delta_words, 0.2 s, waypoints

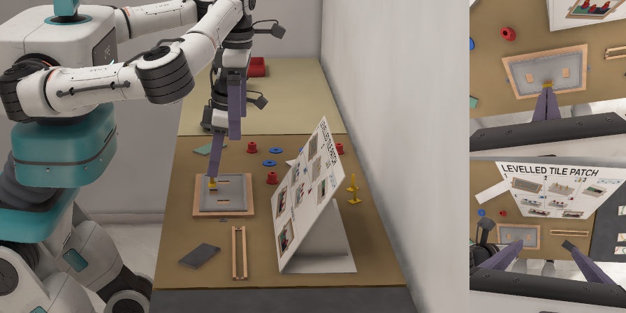R 0 573 1555, 0 100 0, -9 0 -100, 128. L -61 757 1718, -18 98 1, 0 1 -100, 1. Base. Camera 822, 0 39 92, 100 1 0

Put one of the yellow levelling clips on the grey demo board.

R right 0 L right 1 down 5 near 4 tipaway 0 close 1 B500500500
